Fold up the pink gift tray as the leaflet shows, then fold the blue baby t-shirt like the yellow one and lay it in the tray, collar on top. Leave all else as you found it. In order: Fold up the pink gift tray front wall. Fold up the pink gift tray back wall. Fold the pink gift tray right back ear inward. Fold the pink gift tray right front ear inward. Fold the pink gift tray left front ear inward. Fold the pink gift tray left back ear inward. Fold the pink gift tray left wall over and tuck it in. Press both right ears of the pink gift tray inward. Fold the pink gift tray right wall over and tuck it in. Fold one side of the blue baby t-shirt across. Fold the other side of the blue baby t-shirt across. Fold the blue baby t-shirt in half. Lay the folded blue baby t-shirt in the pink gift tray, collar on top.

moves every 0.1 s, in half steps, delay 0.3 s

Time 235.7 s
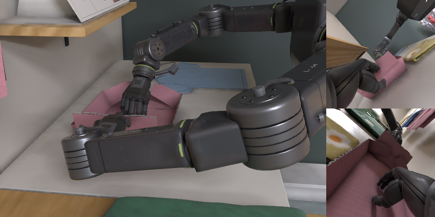C522 R480606489497600494465494407026t513520604i518559605m504559605r489559602l477560592e539550566 L474594432510577563488564424037t516461600i517410604m503411605r489410602l477412586e529554362

Rt499494501 L506496535508500499500
L506498535
L506500535506500499500
L506502535506500499500
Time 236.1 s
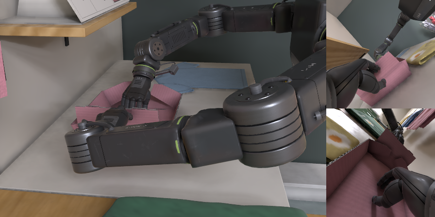C522 R480606489497600494465494407026t512520604i518559605m504559605r489559602l477560592e539550566 L474593437510574566488567427037t516461600i517411604m503411605r489410602l477412586e528554363

Rt500494501 L506504535506500499500
L506506535506500499500
L506506535
L506508535503500500500
